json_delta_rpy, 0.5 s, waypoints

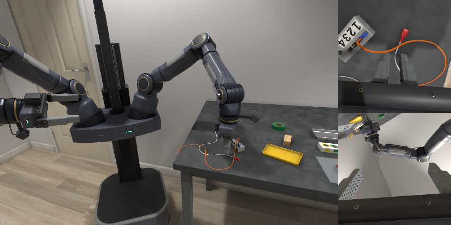R 471 -74 268, -21 97 -14, -95 -18 25, 110. L 492 429 29, 0 0 -100, 78 -63 0, 16. Camera 1039 102 445, -91 18 -38, 22 97 -6

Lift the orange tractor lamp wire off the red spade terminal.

{"right": {"position": {"x": 0.0, "y": 0.1, "z": 0.0}, "rotation": {"roll": 0.0, "pitch": -0.1, "yaw": 0.0}}, "left": {"position": {"x": 0.2, "y": -1.9, "z": -15.8}, "rotation": {"roll": 0.0, "pitch": 0.1, "yaw": -3.4}}}
